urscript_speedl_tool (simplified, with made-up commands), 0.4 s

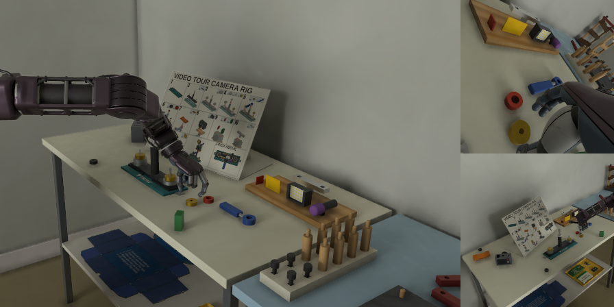R -89 593 1319, 0 100 -1, 93 0 -37, 48, tips 12 9 105, 20 70 105, 5 70 105, -9 34 56, -18 33 50. Base. Camera 636, 1 34 94, 100 -3 0

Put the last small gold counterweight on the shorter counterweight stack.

speedl(in_tool([-0.002, 0.002, 0.044, 0.00, 0.00, 0.00]), a=5)
rq_move(114)
set_thumb([0.000, 0.006, 0.000])
set_index([0.000, -0.008, 0.000])
set_middle([0.000, -0.006, 0.000])
set_ring([0.000, 0.000, 0.000])
set_little([0.000, 0.000, 0.000])
set_base([0.000, 0.000, 0.000])
